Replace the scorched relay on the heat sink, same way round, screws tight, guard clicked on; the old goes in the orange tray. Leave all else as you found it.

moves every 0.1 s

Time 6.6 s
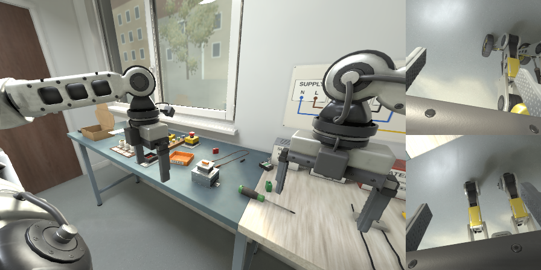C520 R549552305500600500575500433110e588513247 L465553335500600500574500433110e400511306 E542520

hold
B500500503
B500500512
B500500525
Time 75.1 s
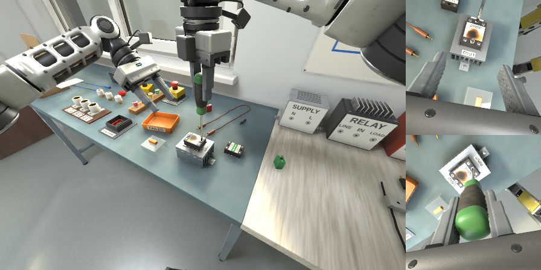C542 R497541334500600500569500428029e557505299 L470555348560574471456500410064e402533303 E506542

R500502501499440500500
R500502501499440500500
R500502501499440500500e499501501
R500501501499444500500e499496499
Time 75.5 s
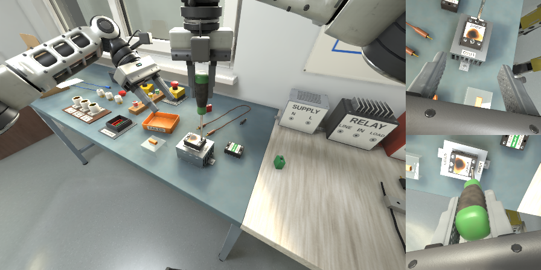C542 R497541334500600500600500506029e557504299 L470555347560574471456500410064e402533303 E506542

R500497501500464500500
R500493500500490500500
R500493499500521500500
R500497499500546500500
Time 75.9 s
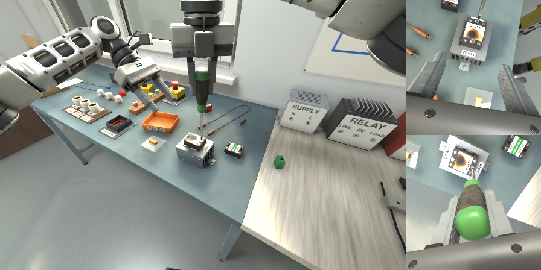C542 R497539334500600500600500504029e557503298 L470555347560574471456500410064e402533303 E506542

R500500499500557500500
R500500499500559500500e500490496
R500499499500559500500
R500499499500559500500
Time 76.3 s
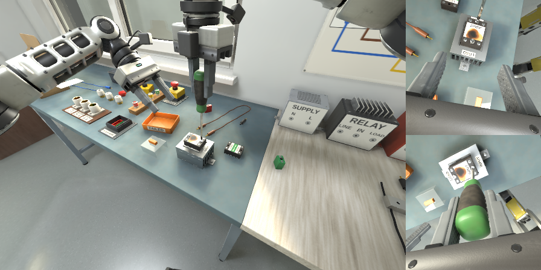C542 R497539334500600500568500427029e557499297 L470555347560574471456500410064e402533303 E506542

R500500499500559500500
R499500499500559500500
R499499499500560500500
R499500499500560500500e498489494
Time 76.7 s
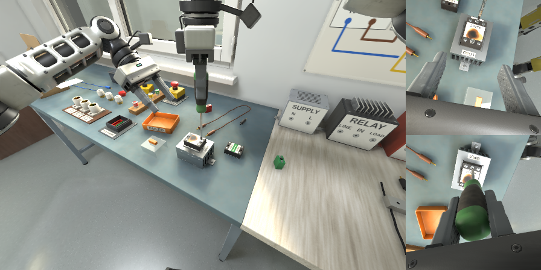C542 R497539333500600499487499401029e557496295 L470555347560574471456500410064e402533303 E506542

R499500500501559500500
R499500500501559500500
R498500500500559500500
R499500501500559500500
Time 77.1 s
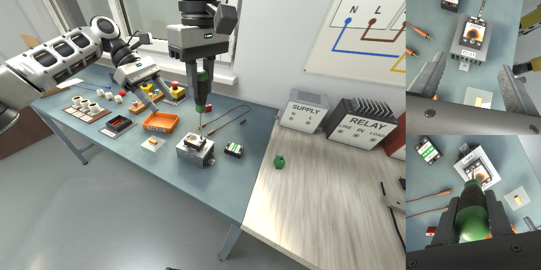C542 R496539334500600500416500446029e556492293 L470555347560574471456500410064e402533303 E506542

R499499501500559500500
R499499501500560500500
R499500501500560500500
R500500501500559500500
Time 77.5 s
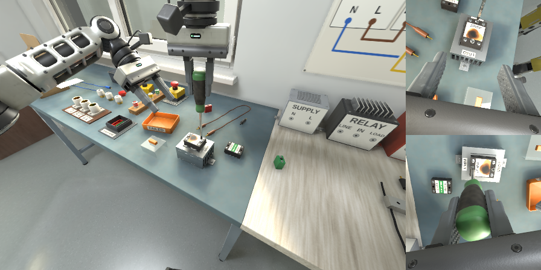C542 R496539334500600500405500531029e553488291 L470555347560574471456500410064e402533303 E506542

R501500501500559500500
R501499501500559500500
R500499501500559500500
R500500501500555500500
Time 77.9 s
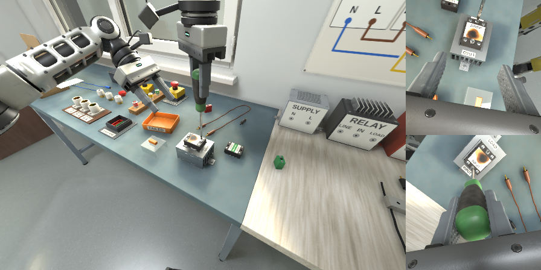C542 R496539335500600500462500592029e551485288 L470555347560574471456500410064e402533303 E506542

R501501500500535500500
R500502500500513500500
R500505500
R500507500500500500500
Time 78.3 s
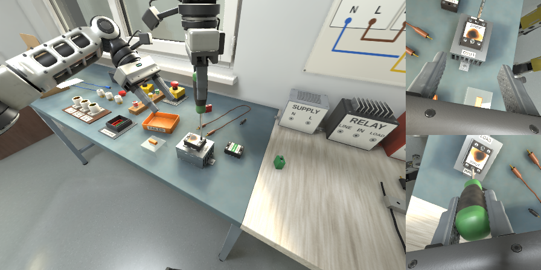C542 R496541334500600500482500598029e550484287 L470555347560574471456500410064e402533303 E506542

R501505500
hold
hold
hold
R499502500500476500500
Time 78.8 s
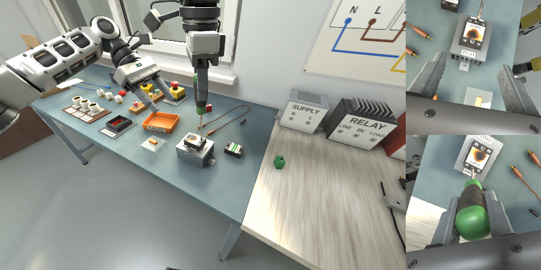C542 R496541335500600500482500598029e551484287 L470555347560574471456500410064e402533303 E506542

R499502499500452500500e504507506
R499502499500441500500
R499502499500440500500
R500502499500439500500
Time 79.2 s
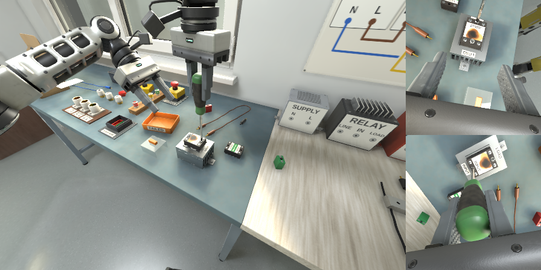C542 R496541334500600500419500558029e553487290 L470555348560574471456500410064e402533303 E506542

R500502499500439500500
R500502499500440500500
R501502500500440501500e506509506
R501502500499440501500
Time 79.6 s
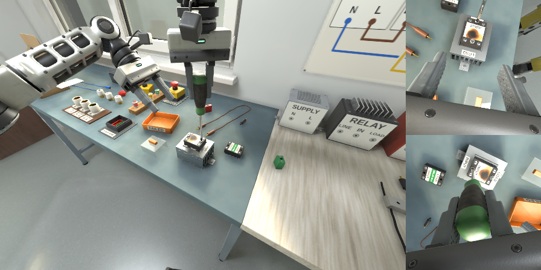C542 R496541334501600500403501475029e555491293 L470555348560574471456500410064e402533303 E506542

R501502500500440501500
R500502500500439500500
R501502500500439500500
R501502500500440501500
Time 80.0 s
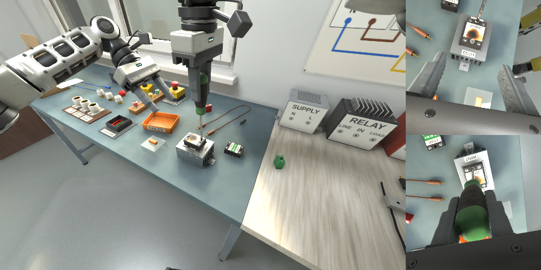C542 R497541333501600500458501409029e557496295 L470555348560574471456500410064e402533303 E506542

R501502500499440501500
R501502501499439500500e502508504
R500502501499439500500
R500502501499440500500
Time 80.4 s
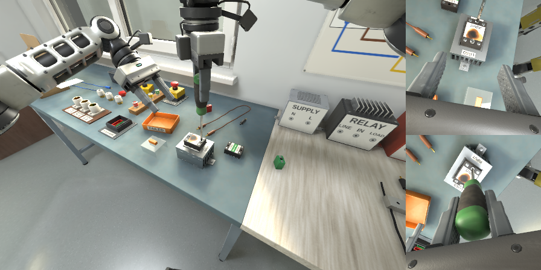C542 R497541334501600500543500409029e558499297 L470555348560574471456500410064e402533303 E506542

R501502501499440501500
R500502501499440501500
R500502501499440500500
R499502501500439500500
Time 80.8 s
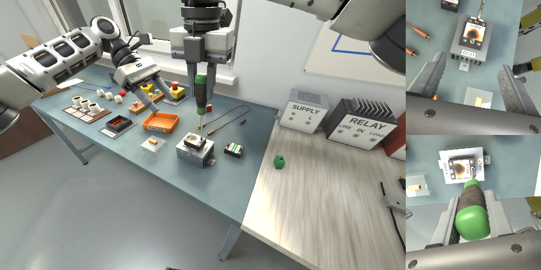C542 R497541334500600500597500474029e557503298 L470555347560574471456500410064e402533303 E506542

R500501501499443500500
R500497501499464500500
R500494500500490500500
R500494499500521500500e499492497
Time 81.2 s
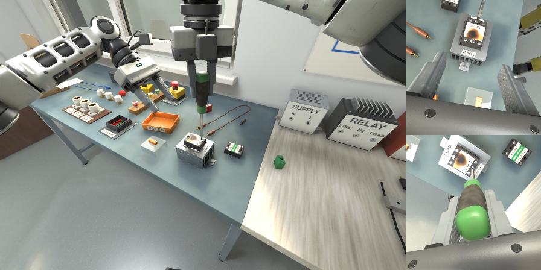C542 R497540334500600500597500526029e557504299 L470555347560574471456500410064e402533303 E506542

R501497498500546500500e501490496
R501499499500557500500
R500499499500559500500
R500499499500559500500
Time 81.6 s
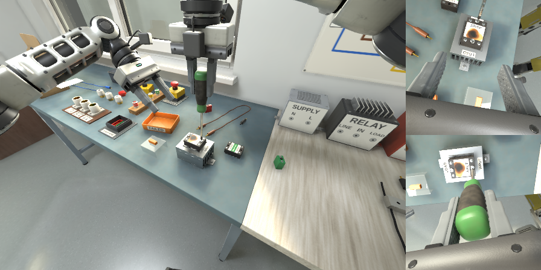C542 R497539334500600500588500452029e557501297 L470555347560574471456500410064e402533303 E506542

R499500499500559500500
R499500499500560500500
R499500499500560500500
R499500499500559500500e499489494
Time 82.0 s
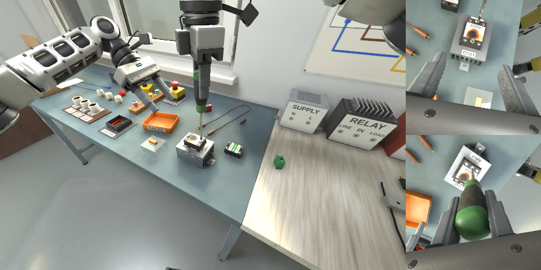C542 R497539333500600499519499402029e557498296 L470555347560574471456500410064e402533303 E506542

R499499499501559500500
R499499500501559500500
R499500500500559500500
R499500501500560500500
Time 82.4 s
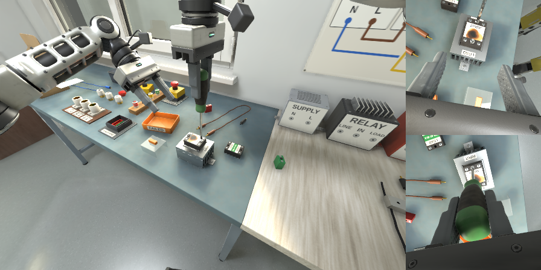C542 R497539333500600500438500422029e556493294 L470555347560574471456500410064e402533303 E506542

R498500501500560500500
R499499500500559500500
R499499501500559500500e495488493
R500500501500559500500
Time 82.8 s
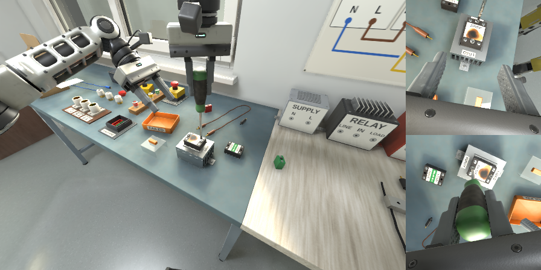C542 R496539334500600500400500498029e554490291 L470555347560574471456500410064e402533303 E506542

R500500501500559500500
R500500501500559500500
R500499502500560500500
R501499501500560500500
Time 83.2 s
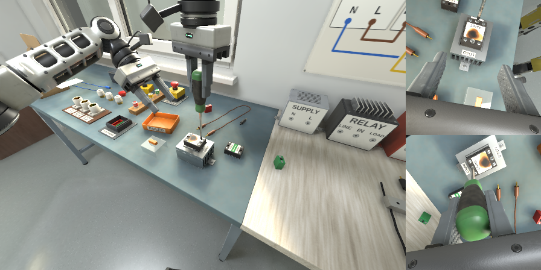C542 R496539334500600500435500576029e552486289 L470555347560574471456500410064e402533303 E506542

R501500501500555500500
R501501500500534500500
R500502500500513500500
R500505500e497499498
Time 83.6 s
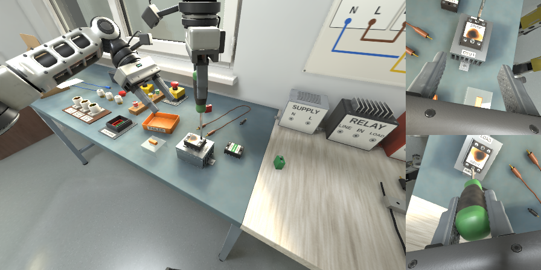C542 R496540334500600500482500598029e551484287 L470555347560574471456500410064e402533303 E506542

R500507500e498500499
hold
R500502500
hold
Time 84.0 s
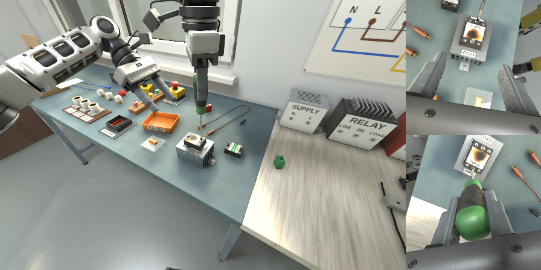C542 R496541334500600500482500598029e550483287 L470555348560574471456500410064e402533303 E506542

hold
R499502500500476500500
R499502499500451500500
R499502499500441500500
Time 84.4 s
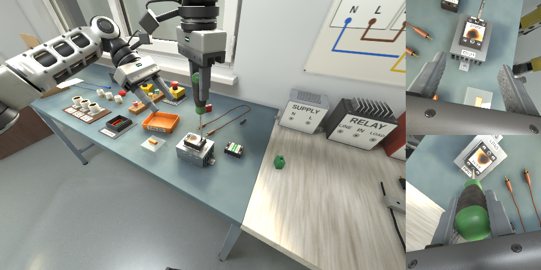C542 R496541334500600500441500581029e551485288 L470555347560574471456500410064e402533303 E506542

R500502499500440500500
R500502499500440500500
R500502499500440500500
R500502500500440500500
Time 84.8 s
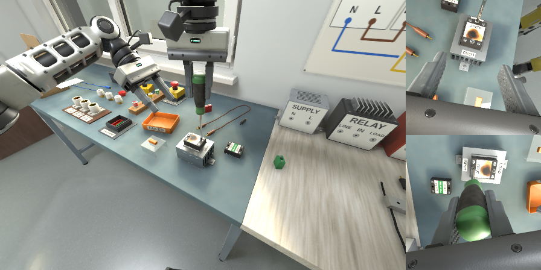C542 R496541334501600500400501507029e554489291 L470555347560574471456500410064e402533303 E506542

R501502500499439501500e506509506
R501502500499439501500
R501502499500440501500
R501502500500440500500
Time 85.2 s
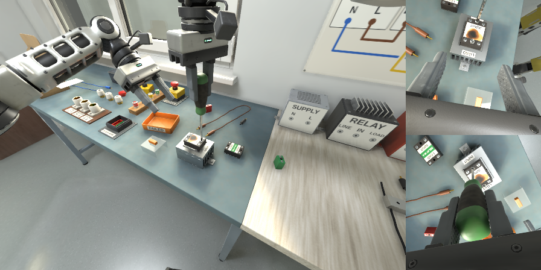C542 R497541333501600500430501428029e556493294 L470555348560574471456500410064e402533303 E506542

R501502500499440500500
R501502501499440501500
R501502501499439501500
R501502501500439501500
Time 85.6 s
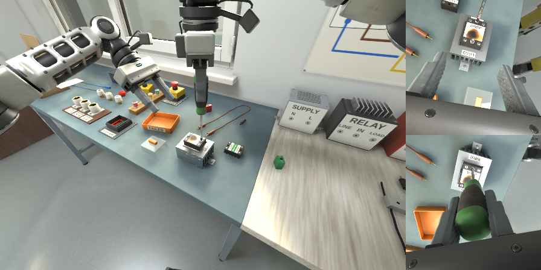C542 R497541334501600500511500401029e557498296 L470555347560574471456500410064e402533303 E506542

R501502501500440501500
R500502501499440500500e501507503
R500502501499440500500
R500502501500440500500
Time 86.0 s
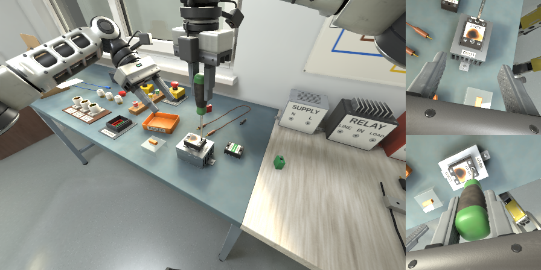C542 R497541334501600501583500444029e558501297 L470555348560574471456500410064e402533303 E506542

R500502501499439500500
R500502502499439500500
R499501501499444500500
R500497501499464500500
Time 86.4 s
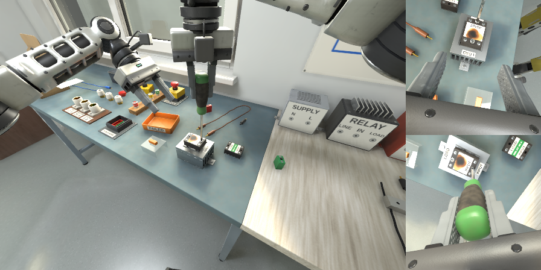C542 R497541334500600500597500523029e557504299 L470555347560574471456500410064e402533303 E506542

R500493500500490500500
R500494499500522500500
R501497499500546500500
R501499499500557500500e502491496
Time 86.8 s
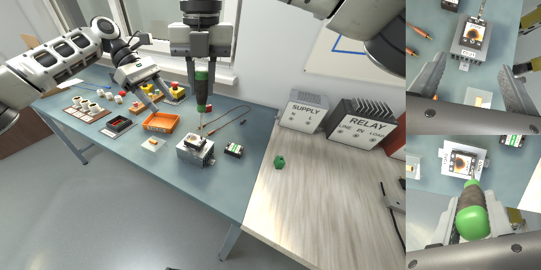C542 R497539334500600500599500483029e557503298 L470555347560574471456500410064e402533303 E506542

R500500499500559501500
R500500499500559500500
R500500499500559500500
R499499499500559500500
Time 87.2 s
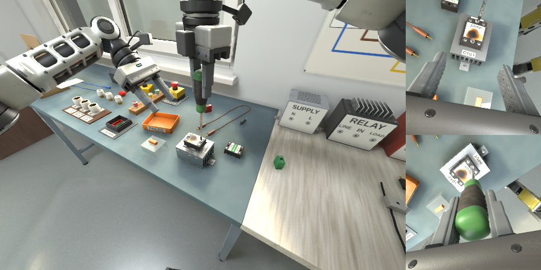C542 R497539334500600500550500414029e557500297 L470555347560574471456500410064e402533303 E506542

R499499499500559500500
R499500499500559500500e498489494
R499500500501560500500
R499500500500560500500
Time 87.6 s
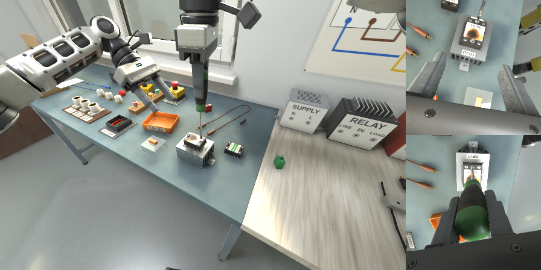C542 R497539333500600500466500406029e557495295 L470555347560574471456500410064e402533303 E506542

R499500500500559500500
R499500501500559500500
R499499500500559500500
R499499500500559500500
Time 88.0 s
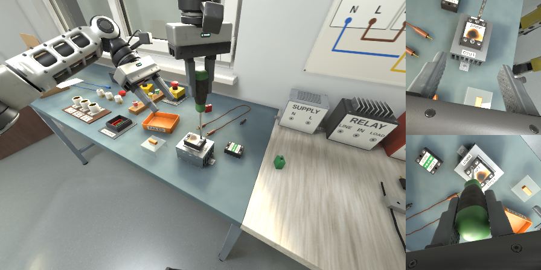C542 R496539334500600500406500466029e555492293 L470555347560574471456500410064e402533303 E506542

R499499501500560500500e494488493
R500500501500560500500
R500500501500559500500
R500500501500559500500
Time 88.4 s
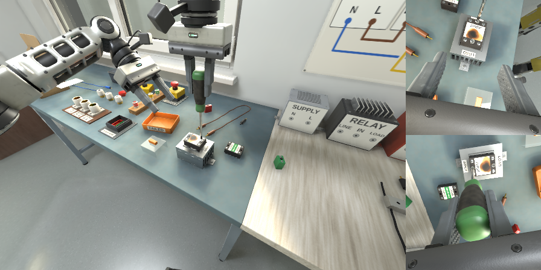C542 R496539334500600500414500550029e553488290 L470555347560574471456500410064e402533303 E506542

R500499502500559500500
R500499501500559500500
R501500501500555500500
R501501500500535500500
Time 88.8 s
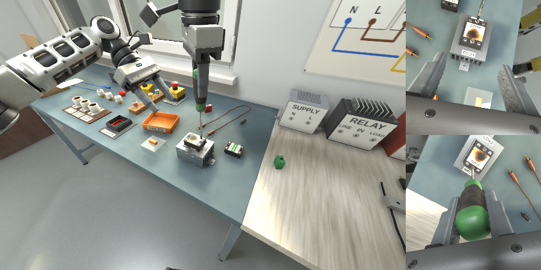C542 R496539335500600500477500597029e551484287 L470555347560574471456500410064e402533303 E506542

R500503500500513500500
R500505500
R500507500
R500504500500500500500e498499499
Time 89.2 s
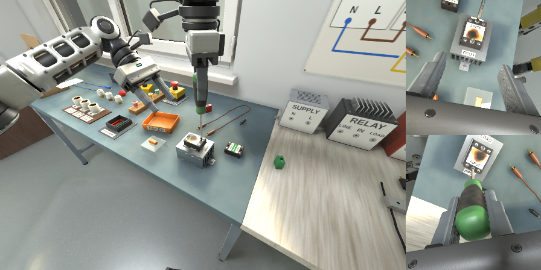C542 R496541334500600500482500598029e551484287 L470555347560574471456500410064e402533303 E506542

R500502500
hold
hold
R500502500500476500500
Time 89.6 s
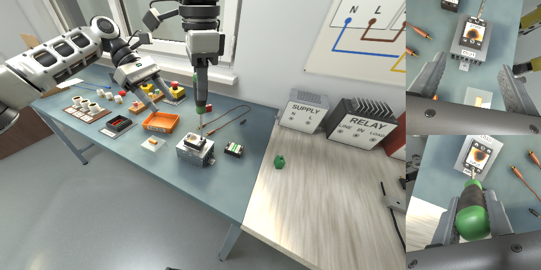C542 R496541334500600500479500598029e550483287 L470555348560574471456500410064e402533303 E506542

R499502500500451500500
R499502499500441500500
R500502499500440500500
R500502499500440500500
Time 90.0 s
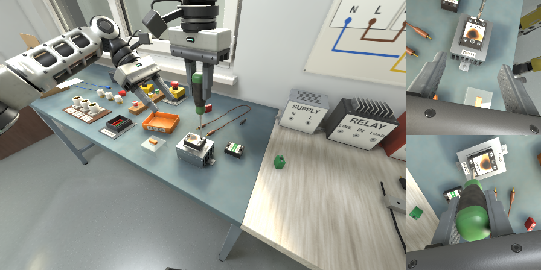C542 R496541334500600500413500549029e553487290 L470555348560574471456500410064e402533303 E506542

R500502500500440500500
R500502500500440500500
R501502500500440501500e506509506
R501502500500439501500
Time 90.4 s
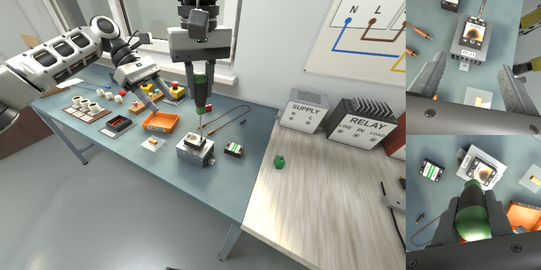C542 R496541334500600500406500465029e555491293 L470555348560574471456500410064e402533303 E506542

R501502500500439501500
R501502500500440500500
R501502500500440500500
R501502501499440501500
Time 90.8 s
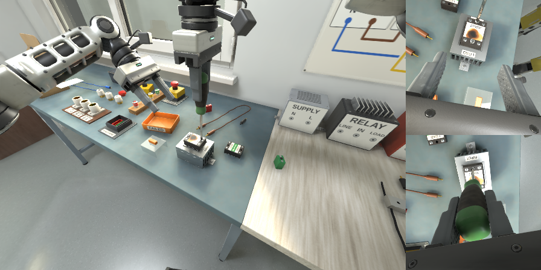C542 R497540333501600501468501405029e557495295 L470555348560574471456500410064e402533303 E506542

R501502501499440501500e503508505
R501502501499440501500
R501502501500439500500
R500502501500439500500
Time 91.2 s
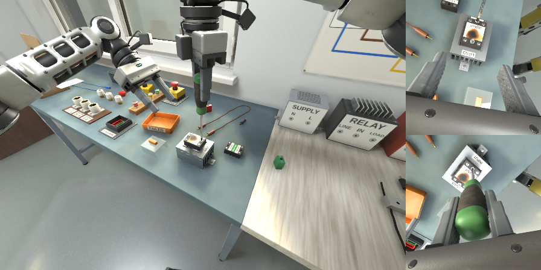C542 R497541334501600501552500415029e558499297 L470555347560574471456500410064e402533303 E506542

R500502501499440500500
R500502502499440500500
R500502501499440500500
R500502501499440500500
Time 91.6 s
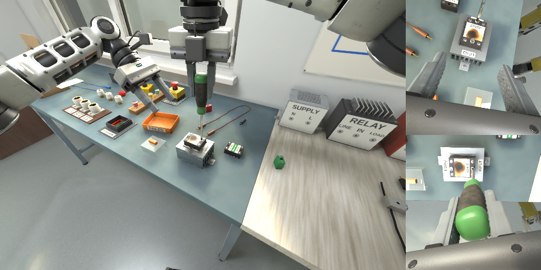C542 R497541334500600501599500485029e557503298 L470555347560574471456500410064e402533303 E506542

R500501501499443500500
R500497501499464500500
R500493500500490500500
R501494499500521500500e500492497
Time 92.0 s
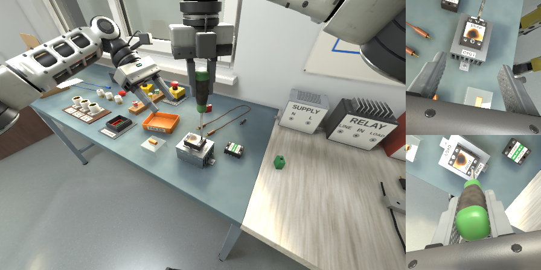C542 R497539334500600500598500522029e557504299 L470555347560574471456500410064e402533303 E506542

R501497499500546500500e501491496
R501499500500557500500
R500500499500559501500
R499499499500559501500
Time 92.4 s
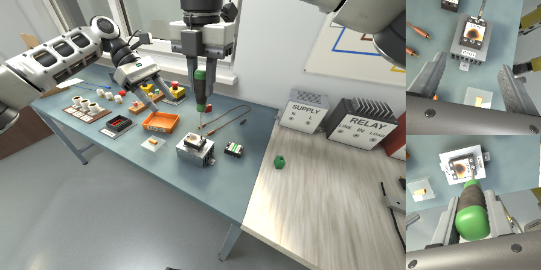C542 R497539334500600500582500443029e557501297 L470555347560574471456500410064e402533303 E506542

R500500499500559500500
R499500499500559500500
R499500499500560500500e499489495
R499499499500560500500
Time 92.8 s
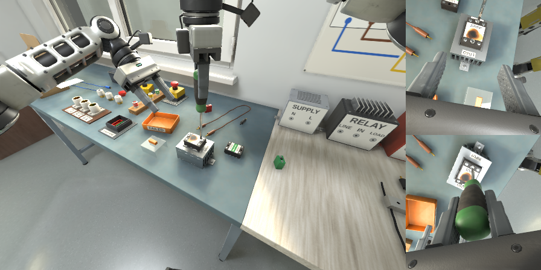C542 R497539334500600500509500400029e557498296 L470555347560574471456500410064e402533303 E506542

R499499499500559500500
R499500500500559500500
R499500500500559500500
R499500500500559500500
